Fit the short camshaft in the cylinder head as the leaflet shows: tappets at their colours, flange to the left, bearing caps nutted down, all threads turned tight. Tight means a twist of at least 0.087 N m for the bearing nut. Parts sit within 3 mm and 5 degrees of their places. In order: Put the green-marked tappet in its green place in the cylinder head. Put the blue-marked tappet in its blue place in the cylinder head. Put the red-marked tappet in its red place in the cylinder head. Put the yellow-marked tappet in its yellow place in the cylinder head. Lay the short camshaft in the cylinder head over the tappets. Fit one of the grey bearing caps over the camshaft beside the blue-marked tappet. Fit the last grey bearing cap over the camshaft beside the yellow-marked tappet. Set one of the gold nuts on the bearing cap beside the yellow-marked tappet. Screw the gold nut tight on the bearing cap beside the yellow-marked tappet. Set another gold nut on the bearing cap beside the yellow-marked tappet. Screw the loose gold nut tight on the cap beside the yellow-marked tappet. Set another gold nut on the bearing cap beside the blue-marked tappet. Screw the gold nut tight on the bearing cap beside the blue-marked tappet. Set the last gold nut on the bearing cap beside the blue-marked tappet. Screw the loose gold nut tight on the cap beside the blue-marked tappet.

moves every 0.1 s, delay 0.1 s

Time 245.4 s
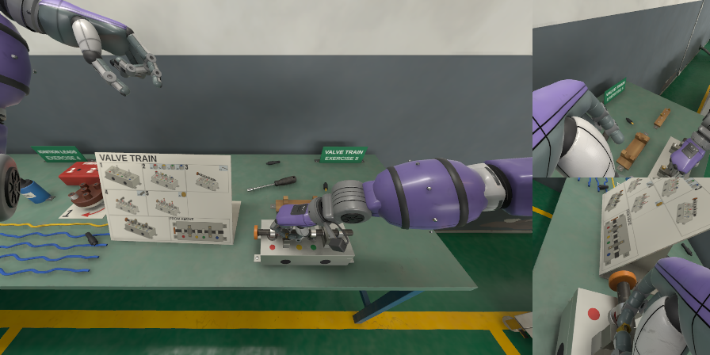C543 R515618316496600502410496543000t517536605i520555608m506545563r490543556e602536285 L445523337549577459436500423025t515481625i515425625m506457574r490460566e403541289 E500542

R502501499500541499500t503509496
R502500499501549500500
R501500499501552500500e481536506
R501500499501552500500
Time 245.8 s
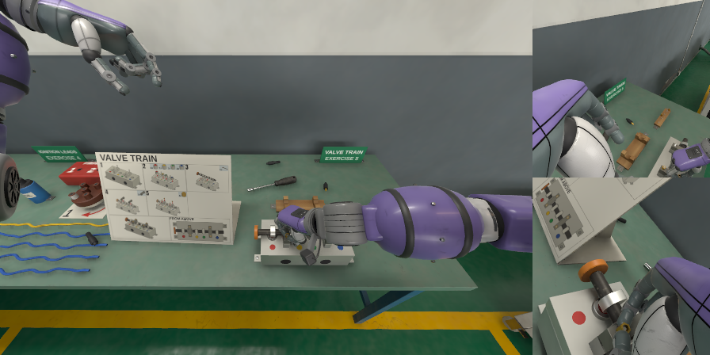C543 R516618316498600503440496580000t518536605i520555608m506545563r490543556e604551280 L445523337549577459436500423025t515481625i515425625m506457574r490460566e403541289 E500542

R500500498500551499500e461529520
R500501498500550499500e455525523
R500500498500547499500
R500500498500539499500
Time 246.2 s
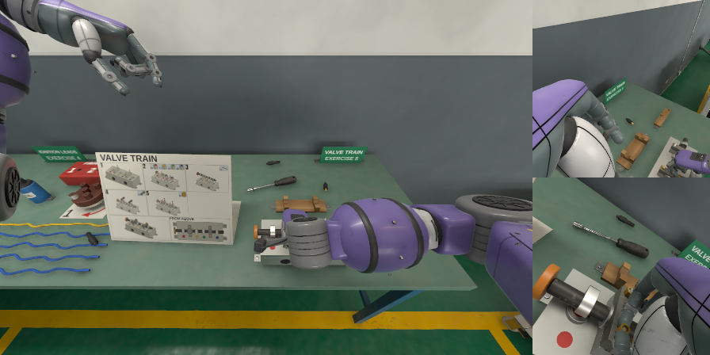C543 R516618315500600505517495599000t518535606i520555608m506545563r490543556e590563287 L445523337549577459436500423025t515481625i515425625m506457574r490460566e403541289 E500542

R499500498500529499500e469516507
R499500499500517498500
hold
R500500499499501499500
